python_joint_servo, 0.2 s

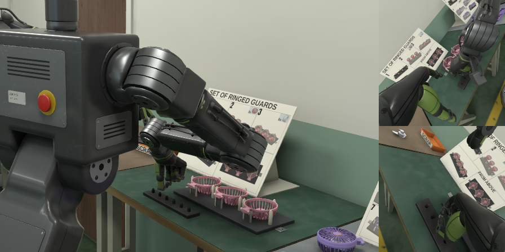R joints 54 15 -86 98 19 -79 76, 452 38 29, 0 -1 -100, 98 18 0, 0, tips 17 35 106, 19 56 108, 7 45 63, -10 43 56, -21 41 51. L joints 113 56 -124 121 82 -35 20, 435 155 193, -1 0 -100, -67 75 0, 96, tips 16 12 123, 23 -102 126, 7 -106 126, -10 -41 66, -21 -39 60. Torso joints 463. Base. Camera -744 -795 555, 82 52 -22, 54 -84 3
right.servo_j([0.951, 0.266, -1.508, 1.719, 0.335, -1.378, 1.326])
right.gripper.move(0.000)
right.move_thumb(0.017, 0.035, 0.106)
right.move_index(0.019, 0.056, 0.108)
right.move_middle(0.007, 0.045, 0.063)
right.move_ring(-0.010, 0.043, 0.056)
right.move_little(-0.021, 0.041, 0.051)
left.servo_j([1.968, 0.978, -2.169, 2.105, 1.423, -0.612, 0.344])
left.gripper.move(0.096)
left.move_thumb(0.016, 0.012, 0.123)
left.move_index(0.023, -0.102, 0.126)
left.move_middle(0.007, -0.106, 0.126)
left.move_ring(-0.010, -0.041, 0.066)
left.move_little(-0.021, -0.039, 0.060)
torso.move(0.463)
base.move(0.000, 0.000, 0.000)

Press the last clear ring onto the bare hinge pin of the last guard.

right.servo_j([0.966, 0.334, -1.427, 1.801, 0.429, -1.411, 1.330])
right.gripper.move(0.001)
right.move_thumb(0.018, 0.040, 0.104)
right.move_index(0.020, 0.050, 0.105)
right.move_middle(0.007, 0.045, 0.064)
right.move_ring(-0.011, 0.042, 0.056)
left.servo_j([1.937, 0.905, -2.147, 2.082, 1.371, -0.606, 0.431])
left.move_thumb(0.015, 0.012, 0.123)
left.move_index(0.024, -0.105, 0.125)
